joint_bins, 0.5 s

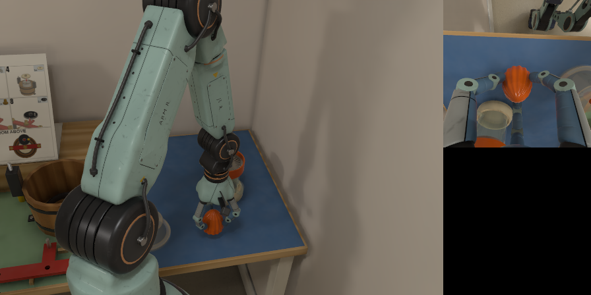R joints 42 31 133 25 12 -129, 235 -241 72, 0 0 -100, 47 88 0, 48, tips 0 -32 146, 27 16 146, -28 17 146. Torso joints 272. Base. Camera -492 -40 879, 77 -22 -60, -23 -97 6

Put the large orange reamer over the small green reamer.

121 101 84 79 195 187 60 128 128 128 128 128 128 128 128 128 128 128 128 128
